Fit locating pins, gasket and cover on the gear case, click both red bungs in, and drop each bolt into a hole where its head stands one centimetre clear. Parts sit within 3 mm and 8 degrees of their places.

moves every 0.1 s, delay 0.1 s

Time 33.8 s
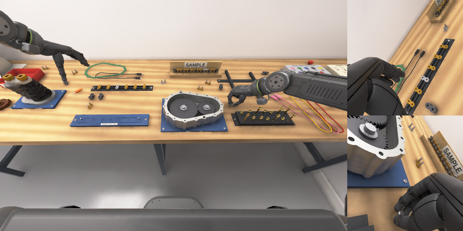C553 R569613350500600500428500570003t513531604i520547605m506546605r492534553l482534547e620547272 L411572353500600500460500408081t513510603i518411604m503410605r489410602l476412586e377538262 E500553

R487468490500494500500
R479465485500492500500i499496498r500500498l500500498
R468466477500490500500
R460470472500489500500t500507498i499496498r500501498l500501498e498486500
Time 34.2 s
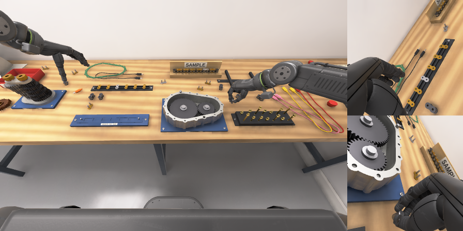C553 R564602347500600500423500564002t513531604i520546605m505546605r492533550l482534545e620544270 L411572353500600500460500408081t513510603i518411604m503410605r489410602l476412586e377538262 E500553

R454475467500489500500t500508498e496485503
R450481465500489500500t500509497i499495498m500496498r500501498e493487508
R449489464500489500500l500501499e491488511
R451496465499489501500r500501499e489489514
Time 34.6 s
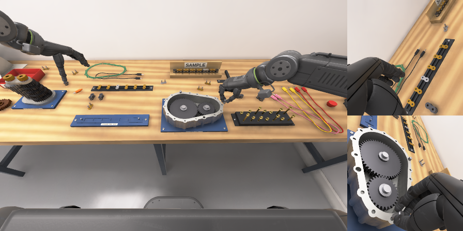C553 R548595336501600501415500553002t513531604i520546605m505546605r492535548l482535544e619539272 L411573353500600500460500408081t513510603i518411604m503410605r489410602l476412586e377538262 E500553

R457503470499489501500r500501499
R465510475499489501500
R476512483500491501500
R486511489500493501500
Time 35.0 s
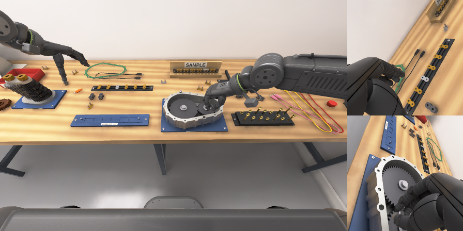C553 R533596326500600500409500542002t513532604i520546605m505546605r492535547l481535543e615537277 L411573353500600500460500408081t513510603i518411604m503410605r489410602l476412586e378538262 E500553

hold
hold
R500501498
hold
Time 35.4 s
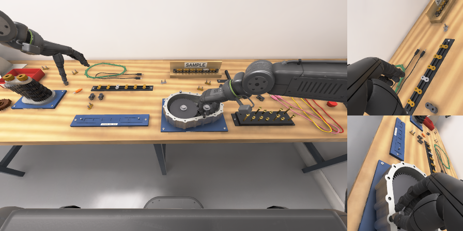C553 R530598324500600500407500538002t513532604i520546605m505546605r492535547l481535543e614538278 L411573353500600500460500408081t513510603i518411604m503410605r489410602l476412586e377538262 E500553

hold
hold
R502501499503500502500
R503503498506500504500t499508498r500501500
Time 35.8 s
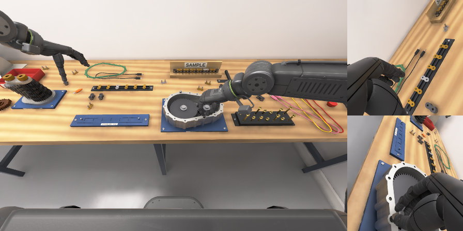C553 R531598324499600501407499538002t513532604i520546605m505546605r492535547l481535543e615538278 L411573353500600500460500408081t513510603i518411604m503410605r489410602l476412586e378538262 E500553

R502504498
R502505498
R500506499501500501500
R500507499
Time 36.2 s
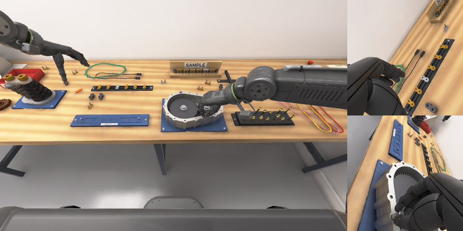C553 R531600324496600505407494537002t512531604i520546605m505546605r492536547l481535543e616540277 L411573353500600500460500408081t513510603i518411604m503410605r489410602l476412586e377538262 E500553

R500505499
hold
hold
hold
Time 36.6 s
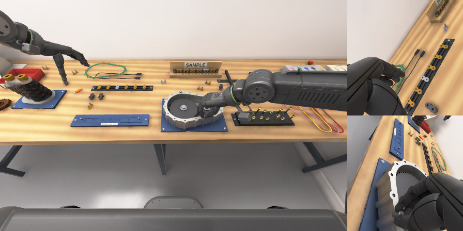C553 R531602324496600506407494537002t512531604i520546605m505546605r492536547l481535543e616540277 L411573353500600500460500408081t513510603i518411604m503410605r489410602l476412586e377538262 E500553

Rt500504499i500498499m500498499
Rt500499500i500501500m500501500
hold
Rt500498500i500502500m500501500
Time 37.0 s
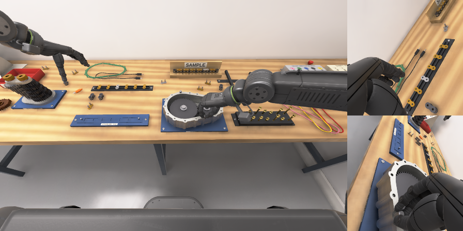C553 R531602324496600506407494537005t512530604i520547605m505547605r492536547l481535543e616540277 L411573353500600500460500408081t513510603i518411604m503410605r489410602l476412586e377538262 E500553

Rt500498500i500502500m500502500
Rt500497500i500503500m500504500
Rt500495500i500506500m500507500r500500502l500500502
Rr500498505l501498504
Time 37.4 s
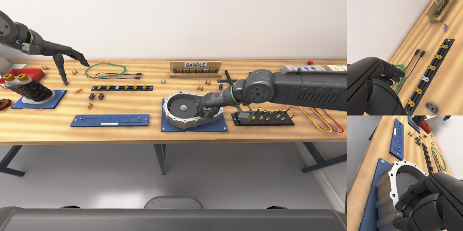C553 R531602324496600506407494537012t512527604i520551605m505551605r492536548l481535543e616540277 L411573353500600500460500408081t513510603i518411604m503410605r489410602l476412586e377538262 E500553

Rr500499503l501497504
Rr500498505l500498504
R501498499r500499504l500500502
R501496499r500499503l500500502
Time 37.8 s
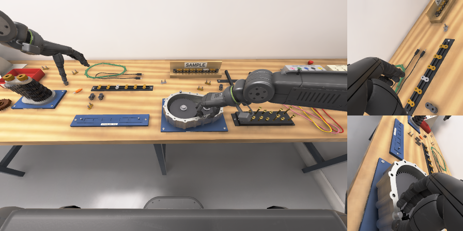C553 R531601324496600506407494537018t512524604i520554605m505555605r492534554l482533548e616540277 L411573353500600500460500408081t513510603i518411604m503410605r489410602l476412586e377538262 E500553

R500490499r500500502
R500484499l500500501
R500481499
R501482499
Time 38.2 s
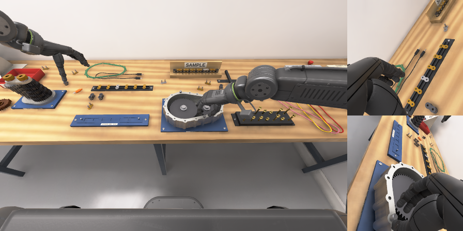C553 R531597324496600506407494537018t512524604i520554605m505555605r492534556l482533549e616539276 L411573353500600500460500408081t513510603i518411604m503410605r489410602l476412586e377538262 E500553

R501487499
hold
hold
R500499499
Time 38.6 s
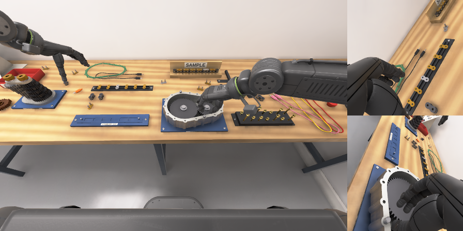C553 R531594324496600506407494537018t512524604i520554605m505555605r492534556l482533550e617538275 L411573353500600500460500408081t513510603i518411604m503410605r489410602l476412586e377538262 E500553

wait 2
B501502500
B503507500
B506515500
B509523501
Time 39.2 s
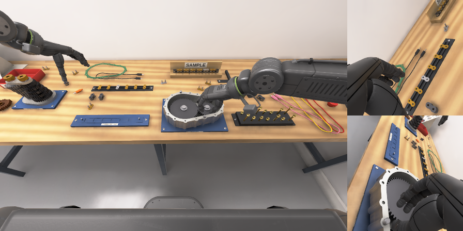C552 R530594324495600506408494537018t512524604i520554605m505555605r492534556l482533550e614538276 L411572354500600500460500408081t513510603i518411604m503410605r489410602l476412586e375538263 E500553

B512531501
B515537501
B517543500
B519548501
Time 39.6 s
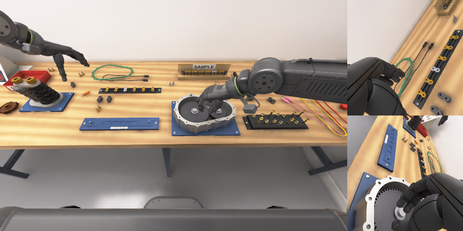C553 R531594324496600506407494537018t512524604i520554605m505555605r492534556l482533550e614538277 L411573354500600500461500408081t513510603i518411604m503410605r489410602l476412586e375538264 E500553

B521553501
B522557501
B524560501
B525563501
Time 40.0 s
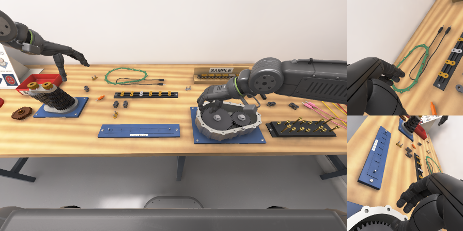C553 R531594324496600506407494537018t512524604i520554605m505555605r492534556l482533550e613538277 L411572354500600500460500408081t513510603i518411604m503410605r489410602l476412586e374538264 E500553

B525565501
B525565501
B526564502
B525563502
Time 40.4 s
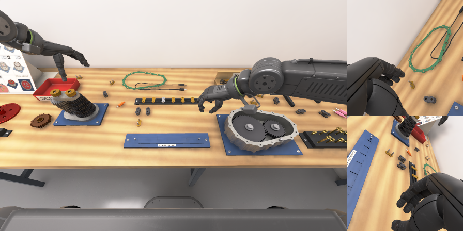C553 R531594324496600506407494537018t512524604i520554605m505555605r492534556l482533550e613538277 L411573353500600500460500408081t513510603i518411604m503410605r489410602l476412586e374538264 E500553

B524562501
B523559501
B522555501
B520550501
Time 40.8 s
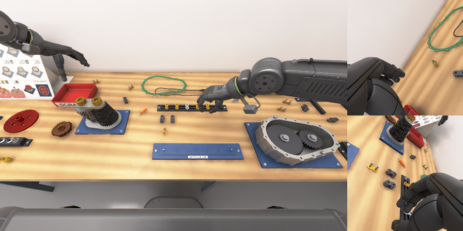C553 R531594324496600506407494537018t512524604i520554605m505555605r492534556l482533550e614538276 L411573353500600500460500408081t513510603i518411604m503410605r489410602l476412586e375538263 E500553

B518544501
B515538501
B513532500
B510526500
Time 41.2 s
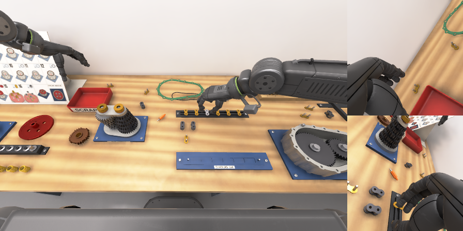C553 R531594324496600506407494538018t512524604i520554605m505555605r492534556l482533550e616538275 L411573353500600500460500408081t513510603i518411604m503410605r489410602l476412586e377538263 E500553

B507518500
B504511500
hold
hold
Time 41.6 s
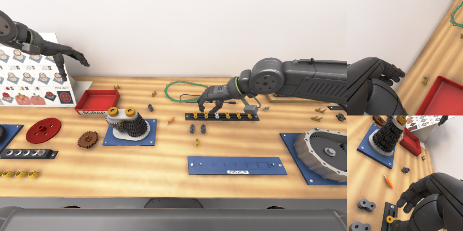C553 R531594324496600506407494538018t512524604i520554605m505555605r492534556l482533550e618538275 L412573353501600500460500408081t513510603i518411604m503410605r489410602l476412586e378538262 E500553

hold
hold
hold
hold
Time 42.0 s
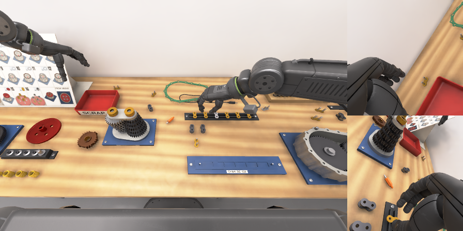C553 R531594324496600506407494537018t512524604i520554605m505555605r492534556l482533550e616538275 L411572353500600500460500408081t513510603i518411604m503410605r489410602l476412586e377538263 E500553

hold
hold
hold
Rt500498500i499503501m500499499
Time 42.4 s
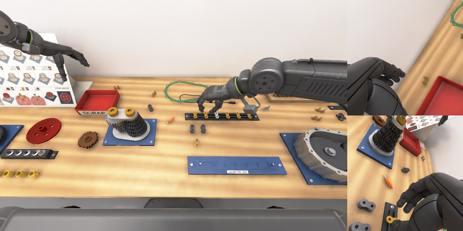C553 R531594324496600506407494537018t512524604i520554605m505555605r492534556l482533550e617538275 L411573353500600500460500408081t513510603i518411604m503410605r489410602l476412586e377538262 E500553

Rt500490502i498513503m499490492
Rt500478502i496525502m499484478
Rt500471499i495528498m500483468
Rt501476497i495521496m501494470
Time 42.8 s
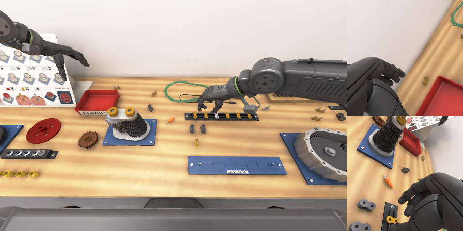C553 R531594324496600506407494537036t512509607i517574608m504541589r492534556l482533550e617538275 L411573353500600500460500408081t513510603i518411604m503410605r489410602l476412586e378538262 E500553

Ri496510497m501499483
Rm501499492
Rm500499495
hold
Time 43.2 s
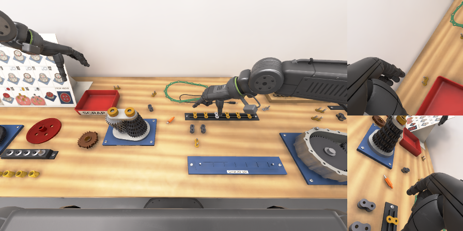C553 R531594324496600506407494537059t513490604i513588604m505536565r492534556l482533550e617538275 L411573353500600500460500408081t513510603i518411604m503410605r489410602l476412586e377538262 E500553

Lm500502500
Li498500500m500517498r500511501l500503502
Li496500500m500540486r500539494l501520506
Li496500500m501547466r501551474l505547495
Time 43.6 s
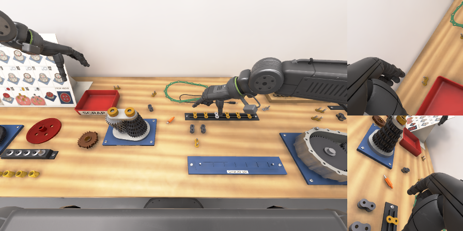C553 R531594324496600506407494537060t513490603i513589604m505536562r492534556l482533550e617538275 L411573353500600500460500408081t513510603i517411604m503422604r489417603l476414587e377538262 E500553

Li497500500m502533462r502540458l506551471
Lm501513473r502518462l504531461
Lr500504479l501508470
Lm500500496r501500492l500500489
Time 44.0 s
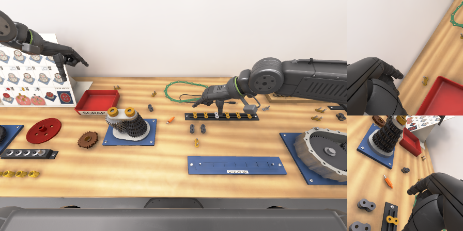C553 R531594324496600506407494537060t513490603i513589604m505536562r492534556l482533550e617538275 L411573353500600500460500408061t513511603i513411604m505463565r491466560l482468558e377538262 E500553

Rt500501500i500499500 Lt500499500i500501500r500500497l500499496
R500500500500503500500t500506501i500494501 L505500500500501500500t500494501i500506501
R501499502500507500500t500509499i500489496 L511501500500503500500t500491499i500511497
R502500509500514500500t500512494i500485489 L524502502500506500500t500488494i500515489
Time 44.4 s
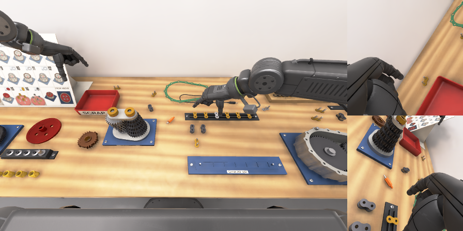C553 R531594324496600506408494539054t513494604i513584605m505536562r492534556l482533550e617538275 L412573354500600500460500408055t513507604i513416605m505463563r491466556l482467551e378538263 E500553

R503500517499521500500t499513488i500488487 L537504505500508500500t500487488i500513487
R505500528499527499500t500511488i501490491 L550507507500509500500t500489488i500510490
R506501539499530499500t500511492i501490497 L560510509500509500500t501489492i501510496e518488529
R508503549499531499500t501510496i501490499 L566512510500508500500t501489496i501510499e523486533
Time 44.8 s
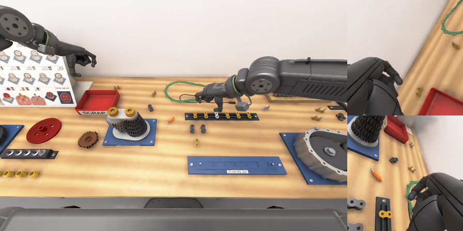C553 R532594332498600505422495562030t513509593i513567592m505536562r492534556l482533550e614536279 L425575356500600499451500413030t513491593i513433592m505463563r491466555l482467551e382535271 E500553

R509504556499531500500t501506499i501495500e476493526 L569514510501508500500t501492499i501505500e527487536
R509505559500530500500i500496500e473495528 L569517510501507500500t500497500i501504501e530490537
R509507561500529500500t500501500i500498500e470498530 L569518509501507499500i500502500e534493538
R509510561500529500500 L568521509500506499500i500502500e537496539
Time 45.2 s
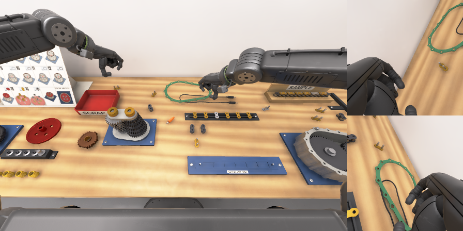C553 R535596351500600503449497586018t514517591i514559592m505536562r492534556l482533550e605534288 L449580360499600500443499418017t514482591i514441592m505463563r491466555l482467551e392531283 E500553

R510512561500529500500t500504500 L567524509500506499500t500497500e540500539
R509515558500528500500t500501499i500498499 L564527509500506500500t500498499i500503499l501500499e542504537
R509517554500528500500t501500500i500499500 L561530508501507500500t500499500i500501500e542508534
R507520548500528500500t500499500 L554532507501507499500t500498499i500502499e540512530
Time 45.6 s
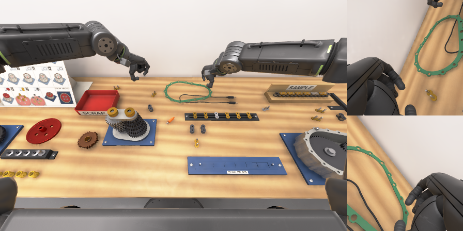C553 R538601373500600501482499598015t514519590i514557591m505536562r492534556l482533550e592536298 L473589363499600499437499422015t514480590i514443591m505463562r491466555l482467550e406531296 E500553

R506523541500528500500t500503499i500497499m500500499r500500499 L547534506501506499500t501492498i501507497m500500498r500500498l500500498
R504526532500527500500t500503500i500501500m500501500r499500500 L539536505501505499500t500498500i500499500m501500500r501500500l500501500
R503527523500525500500t500501500i500501500 L532536504501505500500m500500501r500500501l500500501
R502523514500520500500t500501501m500500501 L523536503501505500500t500503501m500500501r500500501
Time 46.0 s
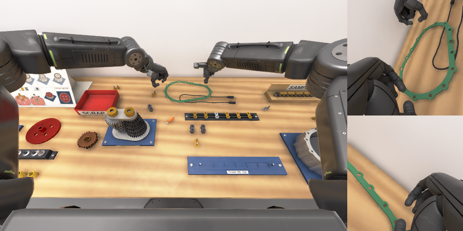C553 R540609387500600500515500599013t514521590i514557591m505537562r491534555l482533550e579543306 L489601365500600499431499427009t514476590i515445590m505463562r492466555l482467549e418537304 E500553

R501517508500514500500 L516534502501505500500
R501510503501508500500r501500500 L510528500
L506520499500503500500
L502512499
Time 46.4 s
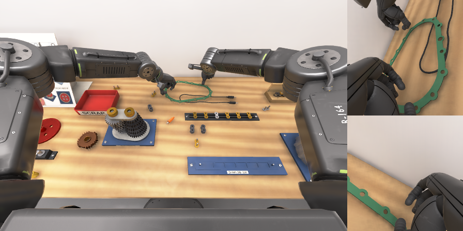C553 R541615390500600500531500595013t514522591i514557591m505537563r492534555l482533550e575547308 L495613366500600500428500431013t514479590i514443591m505463562r492466556l482467550e423544307 E500553

hold
L500501499
hold
hold
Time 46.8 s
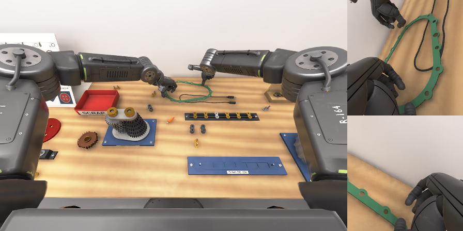C553 R541615390500600500532500595013t514522591i514557591m505537563r492534555l482533550e575547308 L495615366500600500427499432013t514479590i514443591m505463562r492466556l482467550e423545307 E500553

hold
hold
L499499499
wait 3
R499503498 L500502498
R499506498 L500506498e503502501
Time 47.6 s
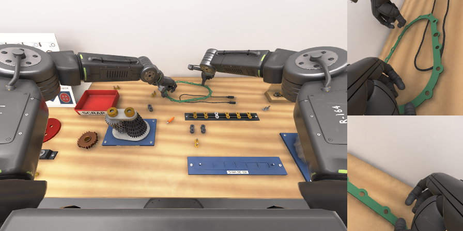C553 R541615390500600500532500595013t514522591i514557591m505537563r492534555l482533550e575547308 L495615367500600500427499432013t514479590i514443591m505463562r492466556l482467550e423545307 E500553

R499511497 L501511497e505503502
R500513497 L502514498
R500512497500500499500 L502513498501500499500
R500509498 L501509498
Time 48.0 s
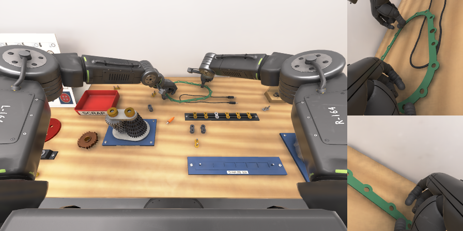C553 R541620390500600500532500595013t514522591i514557591m505537563r492534555l482533550e574549308 L495620366500600500427500432013t514479590i514443591m505463562r492466556l482467550e424546308 E500553

L500504498
R500501499500500500500
hold
hold
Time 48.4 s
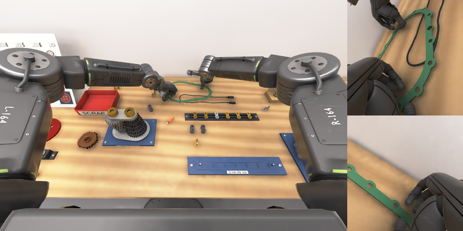C553 R541621390500600500532500595013t514522591i514557591m505537563r492534555l482533550e574550308 L496621366500600500427501432013t514479590i514443591m505463562r492466556l482467550e424547308 E500553

R500500498
R500501498 L500501499
R500503499 L500503499
R500504499 L500504498
R500504499t500502500i500498501 L500504498i500500501
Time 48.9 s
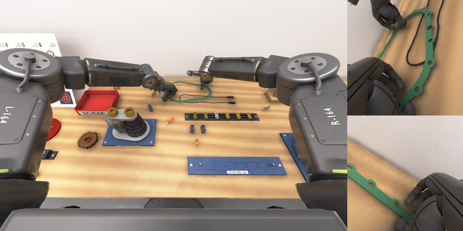C553 R541622390500600500532500595013t514522591i514557591m505537563r492534555l482533550e574550309 L496622366501600501427501432013t514479590i514443591m505463562r492466556l482467550e424548308 E500553

R500504499t500504500i500496501
L500504499
Rt501503500i501496501
Ri500496501 Lt500500501
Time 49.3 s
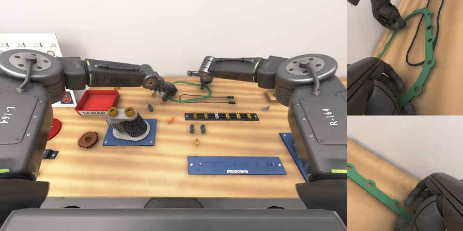C553 R541622390500600500532499595008t514525590i515554591m505536562r492534555l482533550e574551309 L496622367501600501427501432013t514478590i514443591m505463562r492466556l482467550e425548309 E500553

Rt500502500i500496501 Li499500502
Rt500502500i500496501
Rt500503500i500496501
Ri500496501
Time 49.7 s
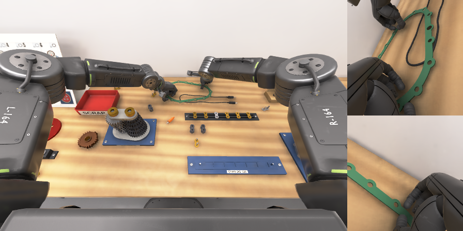C553 R541622390500600500532499595004t514527590i515550591m505536562r492534555l482533550e574551309 L496622367501600501427501432013t514479590i514443591m505463562r492466556l482467550e425548309 E500553

Rt500503501i500496501 L499503499i499499502
Rt500501499i500498499 Lt500501501
Rt501504498i501496498m500500498r500500499l501500499
Rr500500498
